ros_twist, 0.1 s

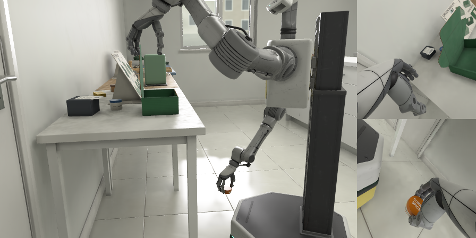R 361 -232 236, 0 0 -100, 61 79 0, 46, tips 14 21 134, 25 84 135, 6 83 135, -11 77 131. L 495 452 1081, 0 0 -100, -100 0 0, 75, tips 11 -5 134, 25 -96 135, 6 -97 135, -11 -97 131. Base. Camera -2 1408 1096, 37 -90 -24, -93 -37 -3

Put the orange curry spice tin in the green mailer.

right_twist: {linear: {x: -0.003, y: 0.000, z: 0.004}, angular: {x: 0.00, y: 0.00, z: 0.00}}
right_gripper: {position: 0.032}
right_thumb: {thumb_x: 0.000, thumb_y: 0.000, thumb_z: 0.000}
right_index: {index_x: 0.000, index_y: 0.000, index_z: 0.000}
right_middle: {middle_x: 0.000, middle_y: 0.000, middle_z: 0.000}
right_ring: {ring_x: 0.000, ring_y: 0.000, ring_z: 0.000}
left_twist: {linear: {x: -0.012, y: 0.002, z: 0.004}, angular: {x: 0.00, y: 0.00, z: 0.00}}
left_gripper: {position: 0.075}
left_thumb: {thumb_x: 0.000, thumb_y: 0.000, thumb_z: 0.000}
left_index: {index_x: 0.000, index_y: 0.000, index_z: 0.000}
left_middle: {middle_x: 0.000, middle_y: 0.000, middle_z: 0.000}
left_ring: {ring_x: 0.000, ring_y: 0.000, ring_z: 0.000}
cmd_vel: {linear: {x: 0.036, y: -0.001}, angular: {z: 0.00}}
